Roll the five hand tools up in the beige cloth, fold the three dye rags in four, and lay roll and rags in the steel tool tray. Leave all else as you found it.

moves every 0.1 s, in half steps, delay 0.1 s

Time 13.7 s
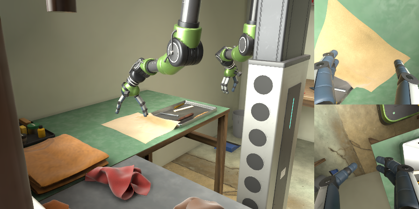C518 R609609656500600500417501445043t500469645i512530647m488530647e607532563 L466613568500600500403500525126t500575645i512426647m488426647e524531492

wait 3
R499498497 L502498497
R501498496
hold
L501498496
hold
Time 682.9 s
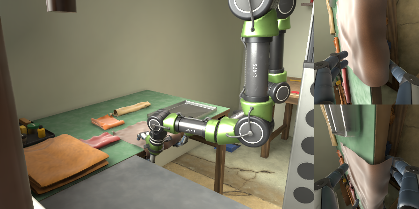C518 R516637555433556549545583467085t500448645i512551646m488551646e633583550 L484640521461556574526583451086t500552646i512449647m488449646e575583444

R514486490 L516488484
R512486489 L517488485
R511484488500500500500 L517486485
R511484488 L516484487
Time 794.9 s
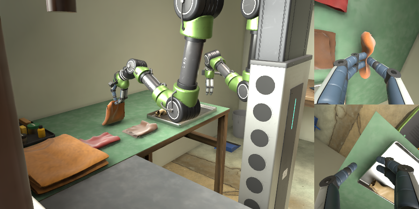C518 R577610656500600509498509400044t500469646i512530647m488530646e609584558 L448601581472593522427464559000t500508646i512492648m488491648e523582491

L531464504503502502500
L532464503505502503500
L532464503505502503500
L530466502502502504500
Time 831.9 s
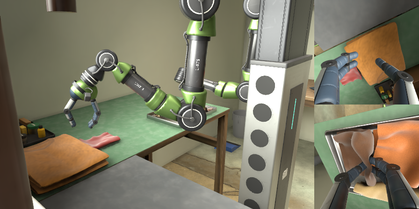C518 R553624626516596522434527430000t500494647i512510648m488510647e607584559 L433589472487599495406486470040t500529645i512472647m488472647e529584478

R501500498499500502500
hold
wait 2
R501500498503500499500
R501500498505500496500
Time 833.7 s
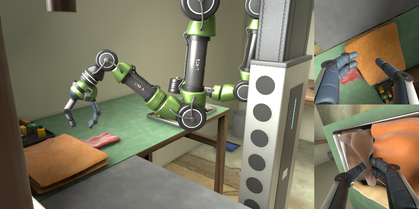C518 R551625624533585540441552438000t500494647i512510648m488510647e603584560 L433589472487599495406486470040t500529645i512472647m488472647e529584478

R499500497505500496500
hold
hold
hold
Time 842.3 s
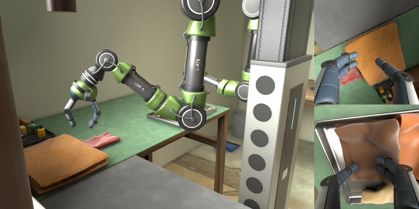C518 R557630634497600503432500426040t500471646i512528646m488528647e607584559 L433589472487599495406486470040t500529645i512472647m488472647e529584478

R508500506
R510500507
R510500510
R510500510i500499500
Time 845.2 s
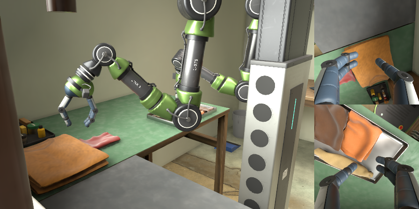C518 R527605604496600505485504401043t500469646i512530646m488530647e603584559 L433583459488599494410486459040t500529645i512472647m488472647e523583477

R419494417499462502500 L503492485500496500500
R419494417499462502500 L503492485500496500500
R419496417499462502500 L504492483500496500500
R420496418499462502500 L504492483500496500500
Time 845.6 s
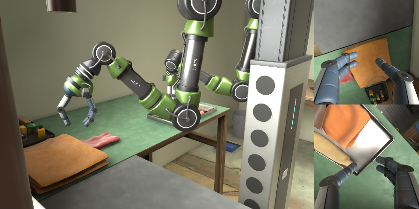C518 R513604590495600504507504400043t500469646i512530646m488530647e596583559 L434581456488599494411486457040t500529645i512472647m488472647e522583476

R417494419499462502500 L506492485500496500500
R419494420501462503500 L505492486499496502500
R420494418502462501500 L505490486499496502500
R420494418502462501500 L503490485500496500500
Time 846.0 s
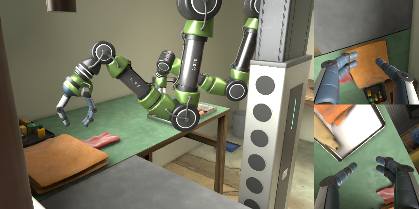C518 R499604577494600503528504404043t500469646i512530646m488530647e588581558 L434581454488599494412486455040t500529645i512472647m488472647e521583476

R419494417499462502500 L503490485500496500500
R419496417499464502500 L503492485500496500500
R419496420499466502500 L505494486500496500500
R420498418499472502500 L505494486500496500500
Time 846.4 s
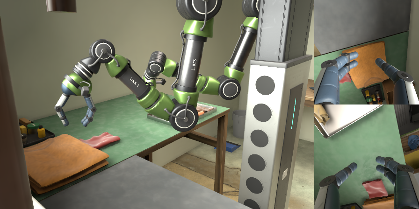C518 R486603563494600502548505413043t500469646i512530646m488530647e578579555 L434579451488599493413486453040t500529645i512472647m488472647e520583475

R420498418499476502500 L506494487500496500500
R420500418499478502500 L505494489500496500500
R417502419499480502500 L504496491500496500500
R419502417499480502500 L504496491500494500500
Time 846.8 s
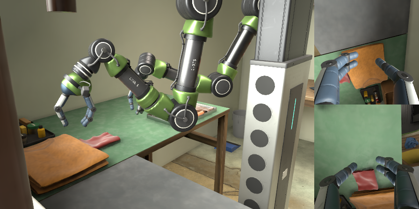C518 R472603550493600501561505421043t500469646i512530646m488530647e567574550 L434579449488599493414486451040t500529645i512472647m488472647e519583475

R419500420499480502500 L504496491
R420500418499480502500 L505494489500496500500
R419500420499480502500 L504494488500496500500
R422500420499480502500 L505494489499496502500
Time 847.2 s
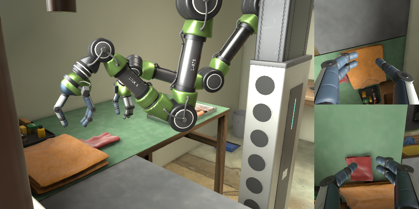C518 R457604537493600500570505428043t500469646i512530646m488530647e556566544 L435578447488599493415487449040t500529645i512472647m488472647e519583475

R427500426499482502500 L504496491499496502500
R443500441501486503500 L505496493500496500500
R461500458501490503500 L503496495
R479498478 L502498497500498500500
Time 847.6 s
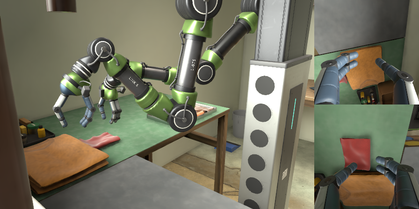C518 R445604524494600499577505436043t500469646i512530646m488530647e545556538 L435578446488599493416486447040t500529645i512472647m488472647e518583474

R491498489 L503498499
R499498497
hold
hold
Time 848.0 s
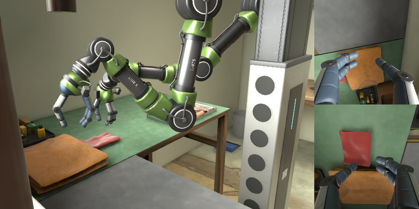C518 R442604521493600499578505438043t500469646i512530646m488530647e542553537 L435578445488599492417486446040t500529645i512472647m488472647e518583474

hold
hold
hold
R503496502
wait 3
R503500499
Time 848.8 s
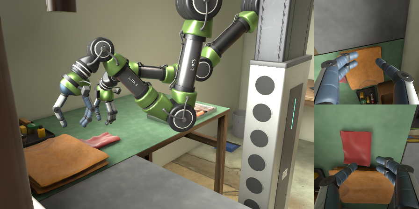C518 R442604522493600499578505438043t500469646i512530646m488530647e542553537 L435578445488599492417486446040t500529645i512472647m488472647e518583474

R503508499e497508501 L503508499e498510499
R503524499e497524501 L503524499e498526499
R503544499e497540501 L503544499e500542500
R503558499e497550501 L503558499e504552501
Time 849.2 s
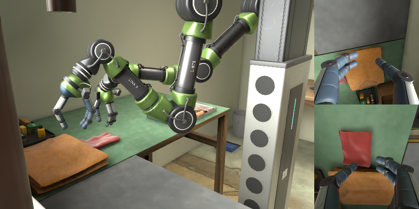C518 R442607522493600499578505438043t500469646i512530646m488530647e542554537 L435580445488599492417486446040t500529645i512472647m488472647e518584474

R503562499e497552501 L503564499e506556502
R503558499e497554501 L503560499e504556501
R503546499e497552501 L504548501e494554498
R503530502e497540501 L504528501e489542498
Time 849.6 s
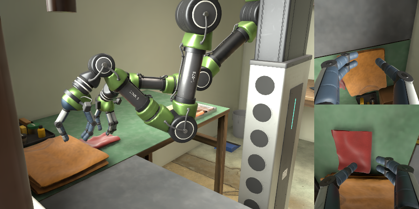C518 R442617521493600499578505438043t500469646i512530646m488530647e542563537 L435591445488599492417486446040t500529645i512472647m488472647e519593475

R502512501
hold
hold
hold
R504502501
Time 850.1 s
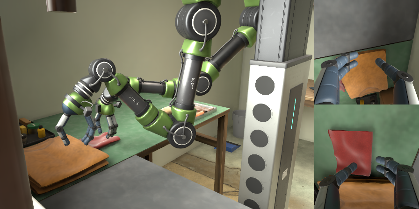C518 R442619522493600499578505438043t500469646i512530646m488530647e542568537 L435593445488599492417486446040t500529645i512472647m488472647e518598474

R503506499
R504514501501500498500
R504520498502500497500
R504524498503502495500
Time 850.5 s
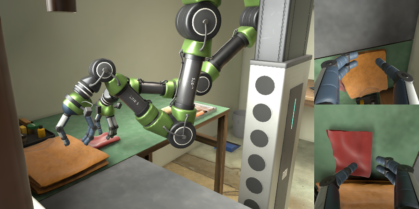C518 R442621522493600500578505438043t500469646i512530646m488530647e542568537 L435593445488599492417486446040t500529645i512472647m488472647e518598474

R504526498505502496500
R504528501
R506530499504502498500
R504528501
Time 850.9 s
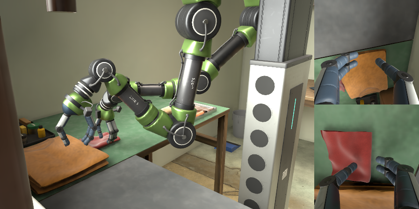C518 R442626521495600502578505437043t500469646i512530646m488530647e541566536 L435593445488599492417486446040t500529645i512472647m488472647e518598474

R503526499
R502520501
R503514499
hold
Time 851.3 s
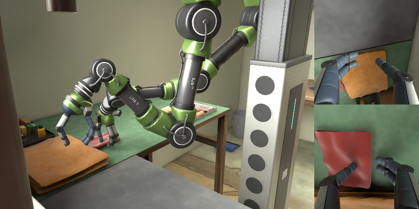C518 R442630521496600503577505437043t500469646i512530646m488530647e540565535 L435593445488599492417486446040t500529645i512472647m488472647e518598474

hold
hold
hold
R501498503t500504500i500496500m500496500
R497498505501500498500t500505500m500495500
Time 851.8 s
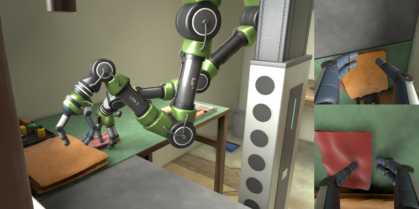C518 R442631521496600503577505437043t500469646i512529646m488530647e540565535 L435593445488599492417486446040t500529645i512472647m488472647e518598474

R495498507t500505500i500496500m500495500
R495498507t500505500i500496500m500495500
R497498505502500501500t500505500i500496500m500495500
R497498505t500505500i500496500m500495500
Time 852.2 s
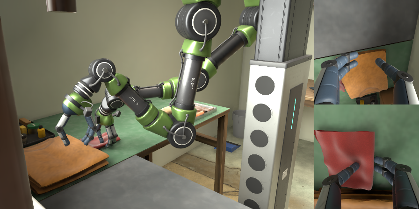C518 R441631522497600503577505437031t500475646i512524646m488524647e539564535 L435593445488599492417486446040t500529645i512472647m488472647e518598474

R497498505500500500500t500505500i500496500m500495500
R495498507497500498500t500505500i500496500m500495500
R495496507495500497500t500505500i500496500m500495500
R498496506495500494500t500505500i500496500m500495500
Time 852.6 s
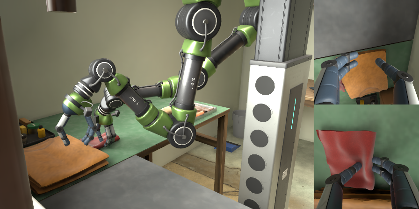C518 R440631523497600503577504437021t500481646i512520646m488518647e537562535 L435593445488599492417486446040t500529645i512472647m488472647e518598474

R497496505495500494500t500505500i500496500m500494500
R495496507495500494500t500506500i500496501m500494500
R495498507495500494500t500506499i500495500m500494499
R497498505t500506500i500495500m500493500
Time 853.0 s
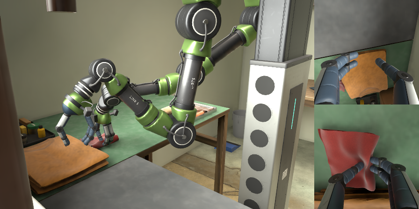C518 R439631524501600500578499437011t500486646i512516647m488513647e535559536 L435593445488599492417486446040t500529645i512472647m488472647e518598474

R497498505500500500500t500505500i500494500m500494500
R499498504502500504500t500505500i500494500m500494500
Rt500506500i500494500m500492499
Rt500507499i500493499m500492498
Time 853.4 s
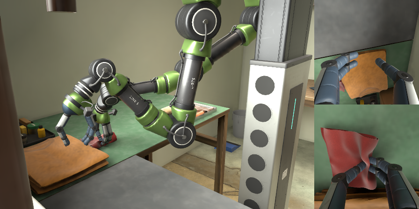C518 R438630525501600500578499437003t500491646i512512648m488509648e533556536 L435593445488599492417486446040t500529645i512472647m488472647e518598474

Rt500502499i500492499m500491498 L502498501
Ri500491498m500496498
Rt500505498i500496498m500495498
Rt500513495i500492496m500491496
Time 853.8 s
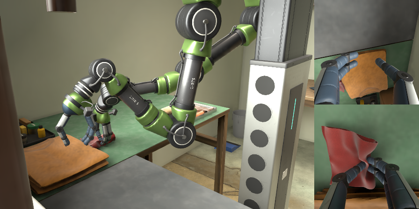C518 R438630525500600500578500437001t500490647i512508648m488508648e533557536 L435593445488599492417486446040t500529645i512472647m488472647e518598474

Rt500519492i500488494m500486494
Rt500522489i500484492m500483491
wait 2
Ri500485493m500483492
R504498501 L503496499
R504490501e498486499 L503488499e498490499
R503478499e498472499 L503474499e498476499
R503462499e497456498 L503460499e500460500
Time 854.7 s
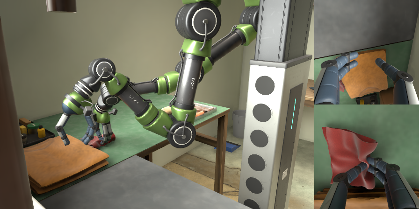C518 R438630525501600500578500437000t500493646i512508647m488507648e534557536 L435592445488599492417486446040t500529645i512472647m488472647e518598474

R503448499e498448499 L503448499e496450499
R504434501e500448500 L503436499e489446498
R504432501e502448501 L503434499e489444498
R504436501e500446500 L503436502e494444498
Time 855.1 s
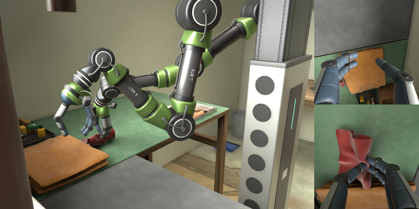C518 R438621525500600500578500437000t500493646i512508647m488507648e534550536 L435584445488599492417486446040t500529645i512472647m488472647e517591474

R503442499e498442499 L502442501e497444501
R503442499e498440499 L502444501e498444499
R503446499e497440498 L503446499e500446500
R503444499e498442499 L503444499e498446499
